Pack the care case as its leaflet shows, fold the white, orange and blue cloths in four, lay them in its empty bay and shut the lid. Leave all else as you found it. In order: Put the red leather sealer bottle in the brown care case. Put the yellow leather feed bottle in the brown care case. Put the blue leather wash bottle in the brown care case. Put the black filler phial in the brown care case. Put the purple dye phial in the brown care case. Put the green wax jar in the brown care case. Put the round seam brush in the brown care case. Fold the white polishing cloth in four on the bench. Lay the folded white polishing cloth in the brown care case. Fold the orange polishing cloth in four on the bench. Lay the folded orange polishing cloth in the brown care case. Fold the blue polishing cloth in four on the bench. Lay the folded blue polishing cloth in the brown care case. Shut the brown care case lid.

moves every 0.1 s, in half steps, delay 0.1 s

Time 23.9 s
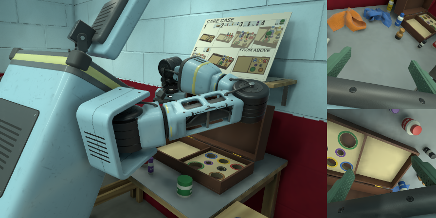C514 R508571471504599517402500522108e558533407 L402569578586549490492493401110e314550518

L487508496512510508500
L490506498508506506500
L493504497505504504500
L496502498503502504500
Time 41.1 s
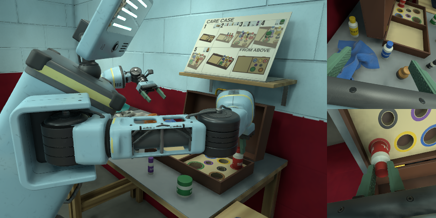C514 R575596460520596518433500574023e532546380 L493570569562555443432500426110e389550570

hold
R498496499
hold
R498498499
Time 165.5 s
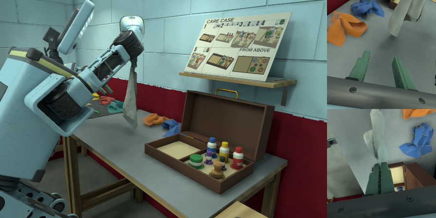C514 R462524566509599490574500567002e462498499 L416571612571549449443497418043e301547627

R507476519495500496500e451480528 L510498498484518473500
R507474519e444478529 L508498497485518475500
R504480515497500496500e453484524 L505498498489514481500
R503488508e468490516 L504498500493508488500
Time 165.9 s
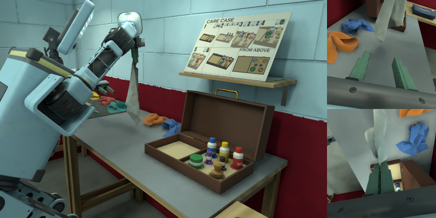C514 R463519570511599487574500567002e451494505 L418571611571530437434499425043e304552627

R501494503e484496506
Re496500503
hold
hold
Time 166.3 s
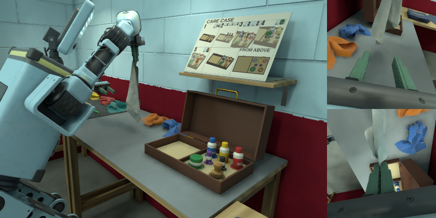C514 R463519570512598487574500567002e449493506 L418571611571527435433500426043e304553627

hold
hold
hold
hold
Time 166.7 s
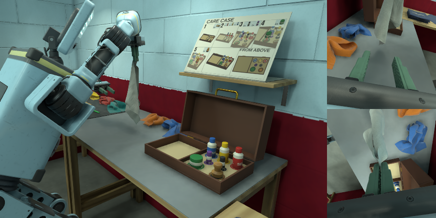C514 R463519570512598487574500567002e449493506 L418571611571528435433500426043e304553627

hold
hold
hold
hold
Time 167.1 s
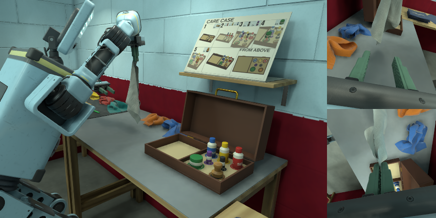C514 R463519570512598487574500567002e449493506 L418571611571528435433500426043e304553627

hold
hold
hold
hold
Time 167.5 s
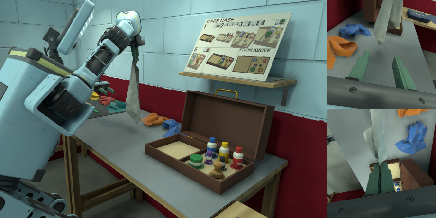C514 R463519570512598487574500567002e449493506 L418571611571528435433500426043e304553627

hold
hold
hold
hold
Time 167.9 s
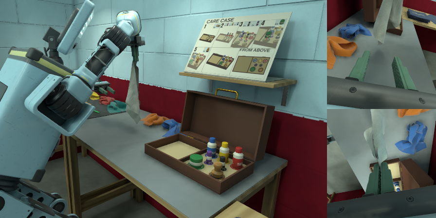C514 R463519570512598487574500567002e449493506 L418571611571528435433500426043e304553627

hold
hold
hold
L508480469494502493500
L518460435487502485500
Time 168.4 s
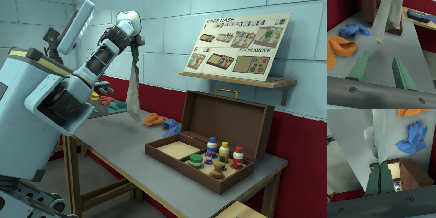C514 R463519570512598487574500567002e449493506 L418570611571527435433500426043e304553627

L522454422484500482500
L520458430485500484500
L512474457491500491500
L503490484495500496500
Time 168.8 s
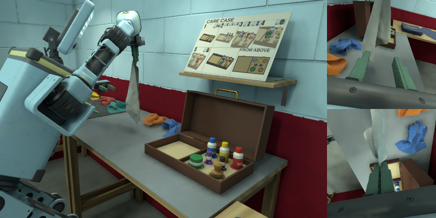C514 R463519570512598487574500567002e449493506 L423561596573512432432500427043e305555628

hold
hold
hold
hold
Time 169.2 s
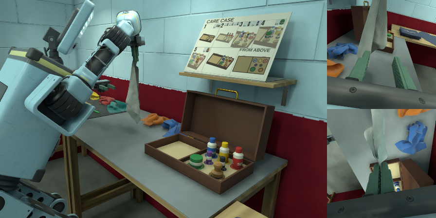C514 R463519570512598487574500567002e449493506 L423561595573510433432500426043e305556628

hold
R500500500500502500500 L502500501502500501500
R500500500502508501500 L502502501e504488502
R500502500502516501500 L504504502503500504500e504490502
R500502500504522502500 L505506504505500504500e504492502
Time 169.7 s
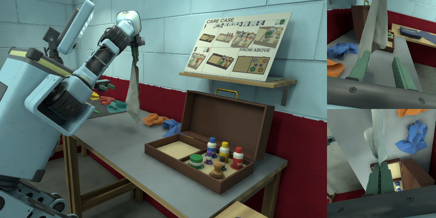C514 R463519570511599487577500564002e449493506 L423561595573511433432500426043e306554628

R500500500504526502500 L506508505505500504500e504496502
R500500500504526500500 L506508505505500504500
R500502500504526500500 L505508503505500504500
R500502500504528500500 L505508503504500506500
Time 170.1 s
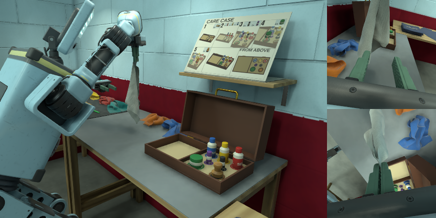C514 R463519570508599489587498549002e450493505 L424563596573516433432501427043e307553628

R500500500504530502500 L506508505504500506500
R500500500504528502500 L506506505505500504500
R500500500504528502500 L505508504505500504500
R500500500504528500500 L505508504505500504500
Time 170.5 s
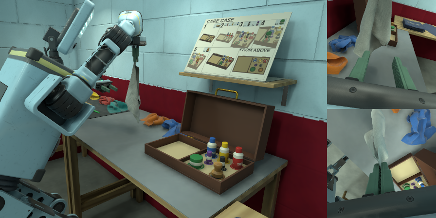C514 R463519570505599490596498529002e451493504 L425564597572521434432500427043e309552629

R500500500504528500500 L506508505505500504500
R498500499504526500500 L507508503505500504500
R500502500504526502500 L505508503505500504500
R500502500504528502500 L505506504505498504500
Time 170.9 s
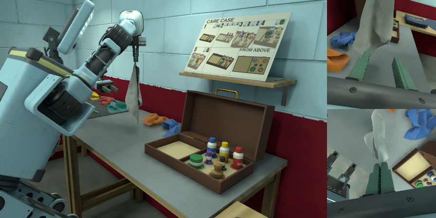C514 R463519570503600493600497509002e452492503 L427566598571525434432500427043e311551629

R500502500504528502500 L506506505505498504500
R500500500504528500500 L506508505505500504500
R500500500504528500500 L505508503504500506500
R500500500504528500500e498490490 L505508503504500506500
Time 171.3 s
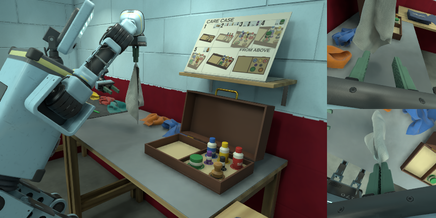C514 R463520570502600495599498488002e453491501 L428568599570530436432500426043e312550629

R500500500504526502500 L505506504505500504500
R500500500504526502500 L506506505505500504500
R500502500504528500500 L506508505505500504500
R502502501504526500500 L505508504505500504500
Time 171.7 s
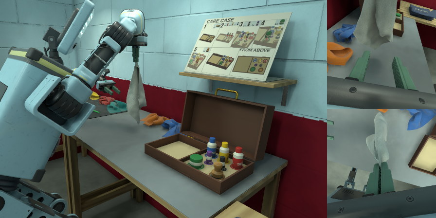C514 R463520570500600498595499468002e453490498 L429569600569535437432500426043e314549630

R500500500504518502500 L503504504
R499498502502512501500 L502502501502500501500
hold
R500500500
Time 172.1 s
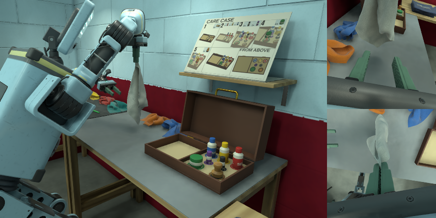C514 R463520570500600500590500457002e453489498 L430570600569537437432500426043e315549630

L500500500
hold
hold
hold
hold
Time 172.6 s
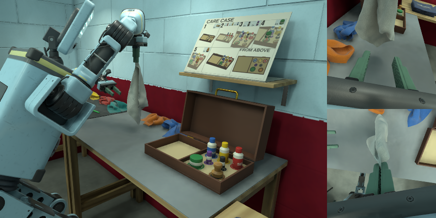C514 R463520570500600500590500457002e453489498 L430570600569537437432500426043e315549630

hold
hold
hold
R500500500500504500500
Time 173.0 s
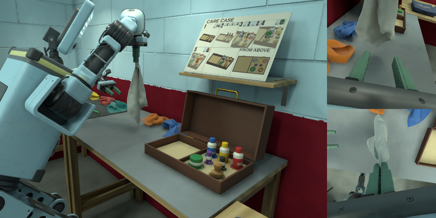C514 R463520570500600500590500457002e453489498 L430570600569537437432500426043e315549630

R500500500500510500500
R500500500500518500500e506504501
R500500500500526500500
R500500500500530500500
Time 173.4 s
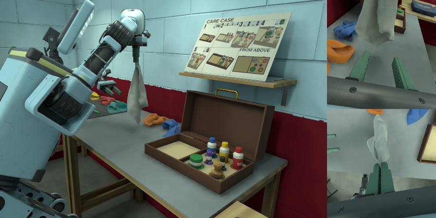C514 R463520570500600500584500446002e454490498 L430570600569537437432500426043e315549630

R500500500500532500500
R500500500500532500500 L500500500
R500500500500532500500
R500498500500530500500
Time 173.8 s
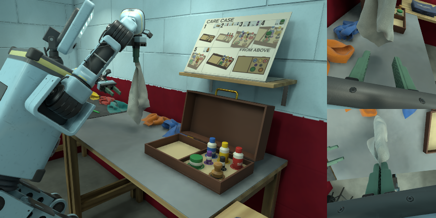C514 R463520570500600500569500428002e453489497 L430570600569537437432500426043e315549630

R500498500500530500500
R500498500500532500500e505506503
R500500500500532500500
R500500500499530502500
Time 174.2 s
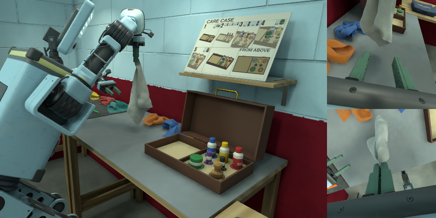C514 R463520570500600500551500414002e454490497 L430570600569537437432500426043e315549630

R500500500500530500500
R500500500500532500500
R500498500500532500500
R500498500500530500500
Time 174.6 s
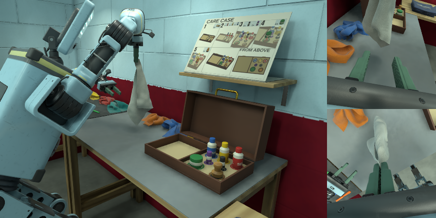C514 R463520570500600500529500404002e453489497 L430570600569537437432500426043e315549630

R500500500500530500500e505504503
R500500500500532500500
R500500500499532502500
R500500500499532502500
